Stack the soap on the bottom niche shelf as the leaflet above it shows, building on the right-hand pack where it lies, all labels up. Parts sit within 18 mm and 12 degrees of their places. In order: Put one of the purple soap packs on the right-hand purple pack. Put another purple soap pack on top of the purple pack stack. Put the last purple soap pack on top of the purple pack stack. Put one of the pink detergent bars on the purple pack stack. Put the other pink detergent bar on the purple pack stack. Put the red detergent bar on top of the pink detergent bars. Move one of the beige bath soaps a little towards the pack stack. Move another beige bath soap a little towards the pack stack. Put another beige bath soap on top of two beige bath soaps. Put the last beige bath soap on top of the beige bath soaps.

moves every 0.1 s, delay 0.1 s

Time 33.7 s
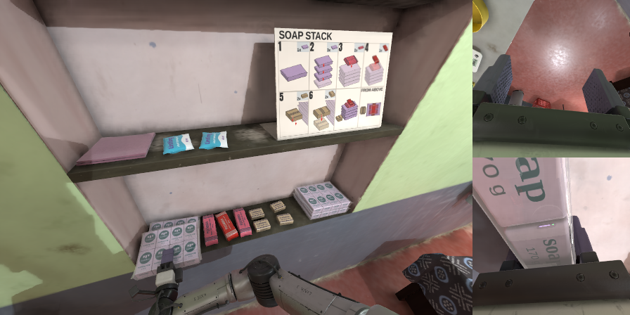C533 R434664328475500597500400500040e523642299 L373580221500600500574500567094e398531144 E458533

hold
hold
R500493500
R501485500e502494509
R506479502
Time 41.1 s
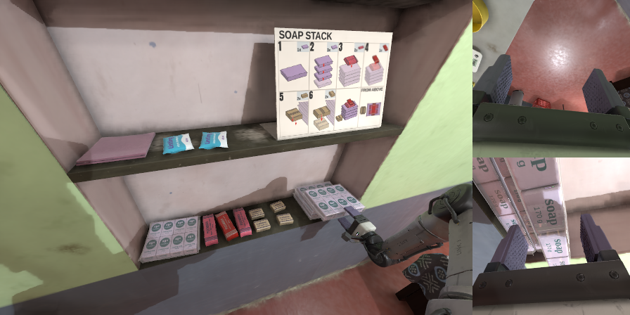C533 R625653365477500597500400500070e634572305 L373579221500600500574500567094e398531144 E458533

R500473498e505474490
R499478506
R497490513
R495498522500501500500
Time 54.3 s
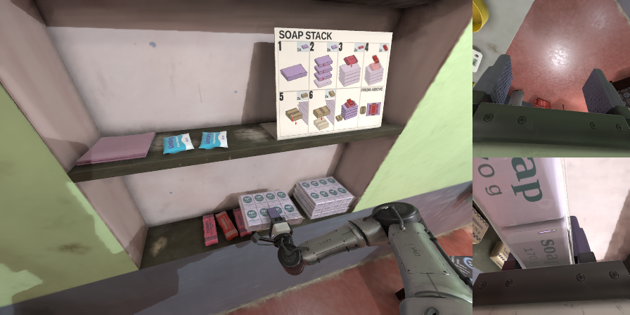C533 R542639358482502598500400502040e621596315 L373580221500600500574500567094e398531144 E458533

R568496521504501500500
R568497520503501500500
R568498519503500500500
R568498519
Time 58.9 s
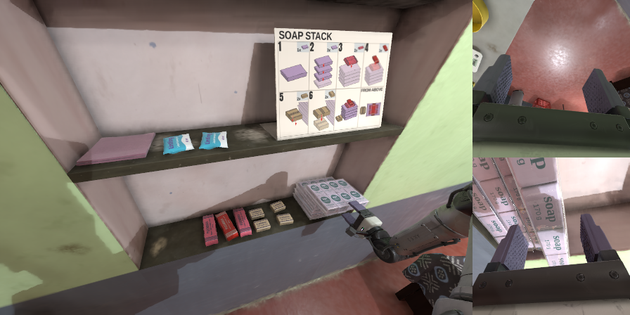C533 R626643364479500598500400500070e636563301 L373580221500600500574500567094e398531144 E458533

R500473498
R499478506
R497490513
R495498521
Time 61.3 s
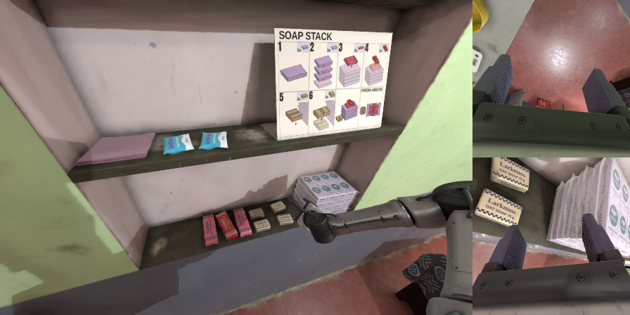C533 R567647366507559580561434543074e630577309 L373580221500600500574500567094e398531144 E458533

R434514485478515518500
R434514485478516517500
R433514484478516517500
R434513484479516518500
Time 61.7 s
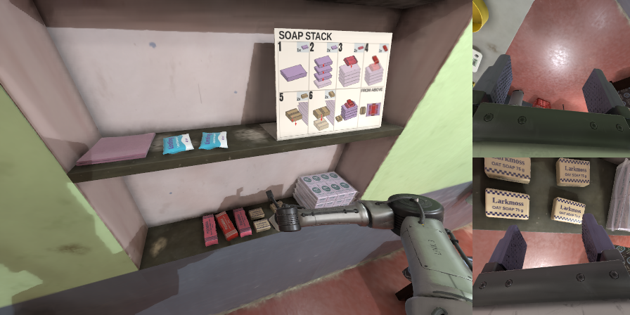C533 R539653359505582556584466543074e616597319 L373580221500600500574500567094e398531144 E458533

R436512485480515518500e455535517
R440511486481514516500
R455507490485510512500
R471505493490507508500
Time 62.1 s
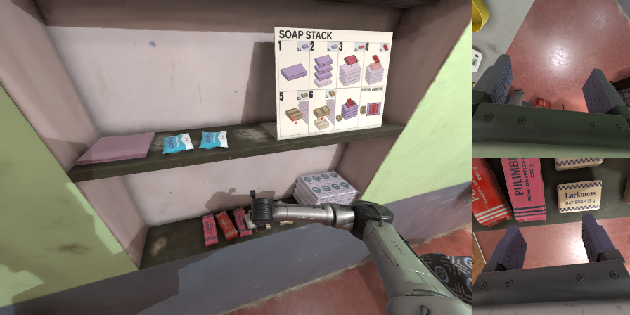C533 R515656354494594533595496530074e599610324 L373579221500600500574500567094e398530144 E458533

R487502497
hold
hold
hold
hold
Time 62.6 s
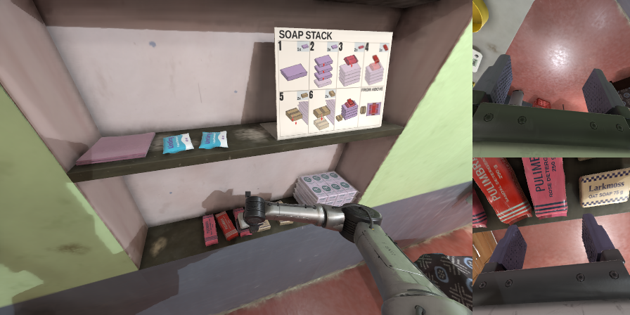C533 R512657353492595530596500527074e596611325 L373579221500600500574500567094e398530144 E458533

R497503510502500501494
R494506521504500501500
R490510535507501502500
R487512544510501503500
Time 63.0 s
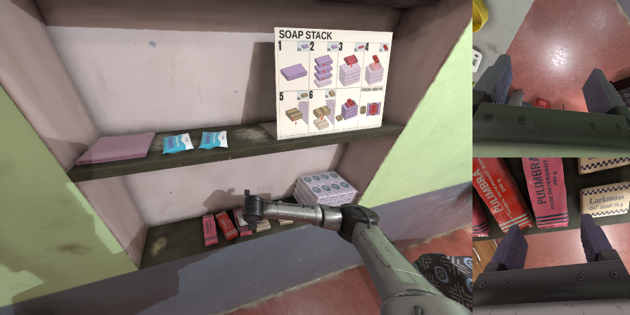C533 R510659361490593535596500527068e593613325 L373579221500600500574500567094e398530144 E458533

R486513547511501503500
R487512545510500503500
R491508532507500502500
R495505519505500501500
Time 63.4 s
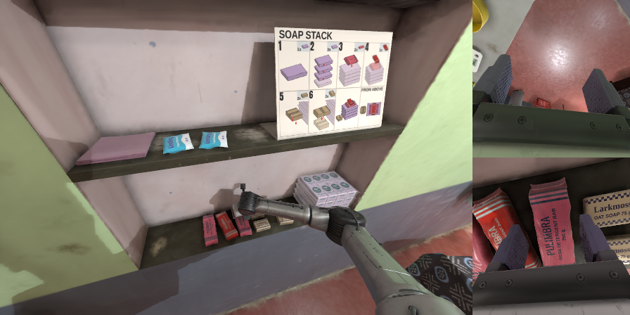C533 R505664378487588546597500526068e586617326 L373579221500600500574500567094e398530144 E458533

R498507507
R499513502
R500520500
R500523500
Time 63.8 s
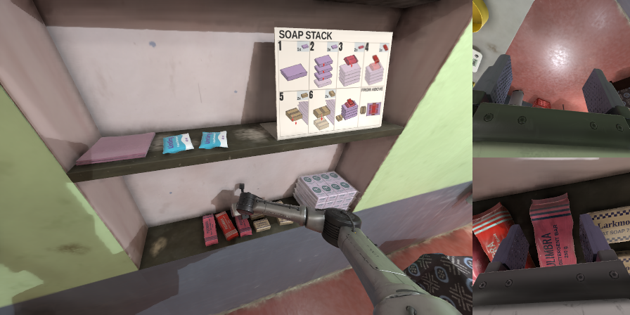C533 R504669380487587548597500526068e584619325 L373579221500600500574500567094e398530144 E458533

R500520499e497505498
R500514499
R500507500
hold
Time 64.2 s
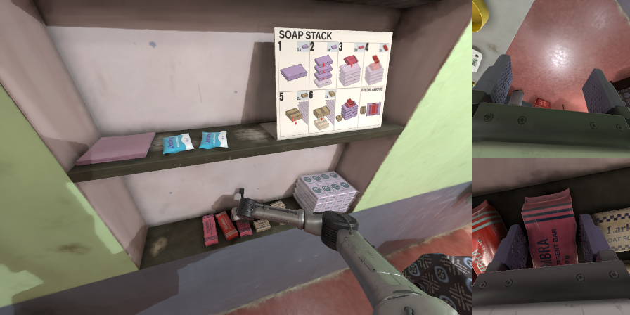C533 R504676380487587548597500526068e584621324 L373579221500600500574500567094e398530144 E458533

R500500500
R500499500500500500475
hold
R500500500
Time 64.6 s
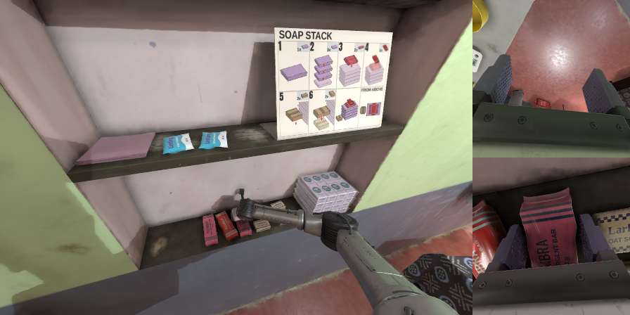C533 R504676380487587548597500526068e584621324 L373579221500600500574500567094e398530144 E458533

hold
hold
hold
hold
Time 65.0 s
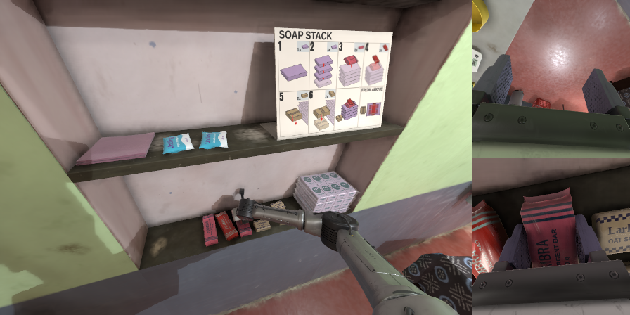C533 R504676380487587548597500526056e584621324 L373579221500600500574500567094e398530144 E458533

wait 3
R500488500
R501475501500501500500
R507466503500503500500
R516467504500505500500
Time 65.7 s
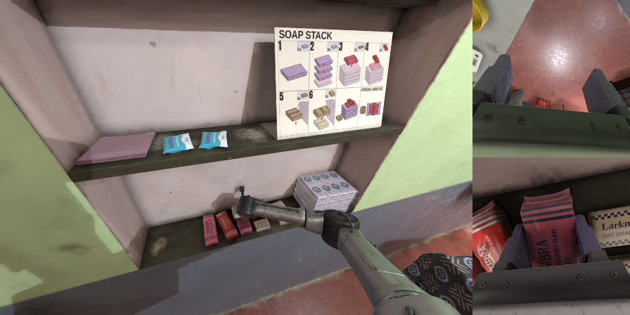C533 R505668380488587549597500524056e585618325 L373579221500600500574500567094e398530144 E458533

R533471507500511500500
R548474510500516500500
R559475512500519500500
R562474512499521500500e537472495
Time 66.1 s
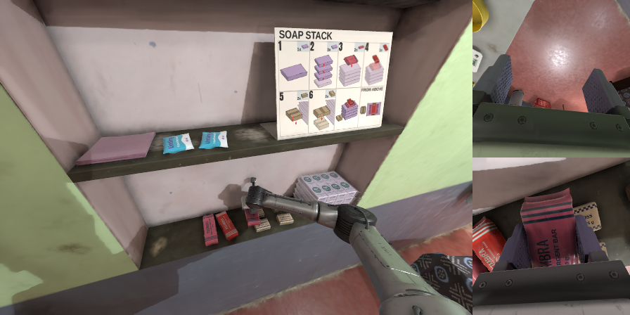C533 R523657383498586550600500505056e597611325 L373579221500600500574500567094e398530144 E458533

R563473512499521500500
R563472513500521500500
R563472513500521500500
R564473512500522500500
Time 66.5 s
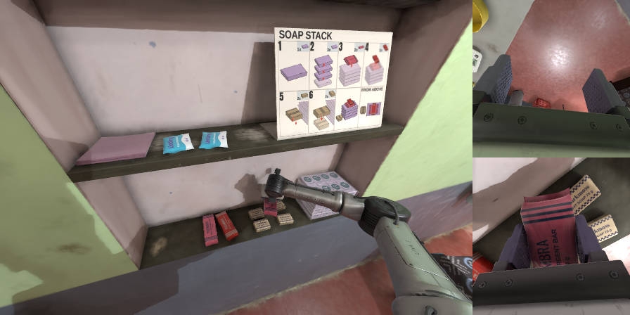C533 R549646388512587548597500475056e611599321 L373579221500600500574500567094e398530144 E458533

R563473512500522499500
R563473512500521499500
R563473511500521500500
R564473512500522500500
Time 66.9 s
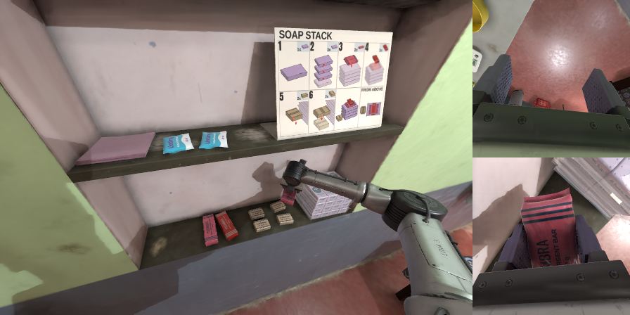C533 R575635393527586543585500447056e621588317 L373579221500600500574500567094e398530144 E458533

R563477514500523500500
R561483517500525500500
R561493522500527500500
R560501526500529500500
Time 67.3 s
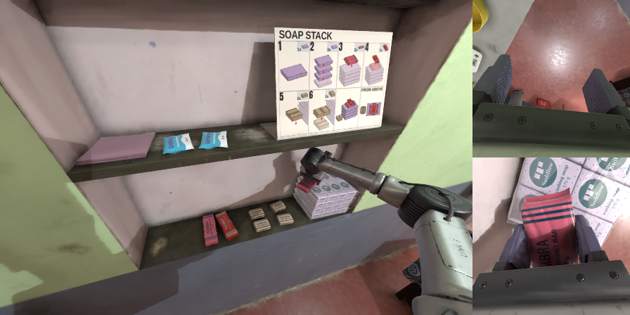C533 R600628400539587531561500421056e623584315 L373579221500600500574500567094e398530144 E458533

R557507527500529500500
R551508526500527499500
R539507520500521499500e467514520
R525505513500514499500
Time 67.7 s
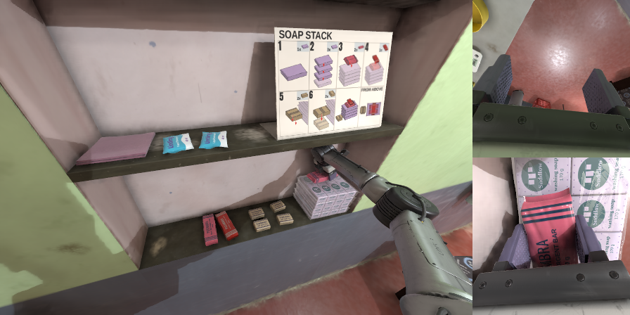C533 R622631410547587513528500404056e612592323 L373579221500600500574500567094e398530144 E458533

R512501507500507499500
R503500503
hold
hold
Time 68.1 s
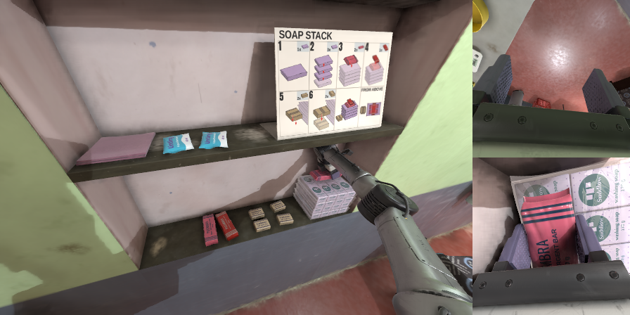C533 R625631411549587510522499402056e608592325 L373579221500600500574500567094e398530144 E458533

R500505500
R500510500
R500511500
R499507501500500500510
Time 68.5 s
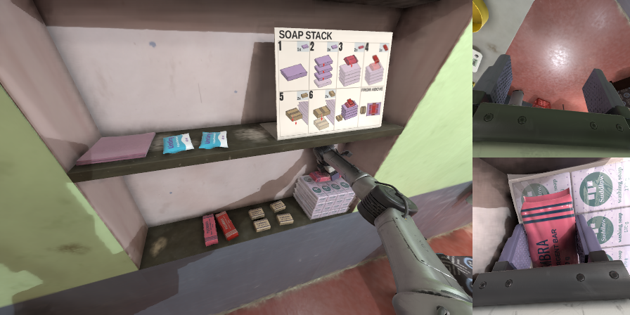C533 R625635411549586510522499402056e607593325 L373579221500600500574500567094e398530144 E458533

R499503501501500500508
hold
hold
hold
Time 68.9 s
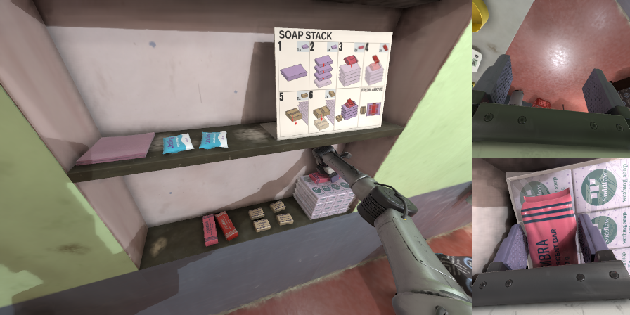C533 R625636411549586511522500402064e608594325 L373579221500600500574500567094e398530144 E458533

hold
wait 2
R498486500
R494473499
R490468497500499500500
